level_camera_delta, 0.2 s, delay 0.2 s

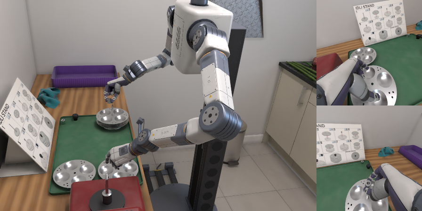R -211 710 1346, -21 85 -49, -92 -1 39, 6, tips 15 32 124, 15 62 125, 7 45 63, -10 43 56, -22 41 51. L -119 793 964, -10 89 45, 98 0 22, 54, tips 15 0 124, 15 -94 125, 6 -44 74, -10 -40 66, -21 -39 59. Base. Camera 862, 3 48 88, 100 -6 0

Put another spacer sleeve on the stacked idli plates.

R516502503500500500494t501514495i502486495m500500500r499500501l500500500 L500500500500500500501t500500500i500500500m500500500r500500500l500500500 B500500500
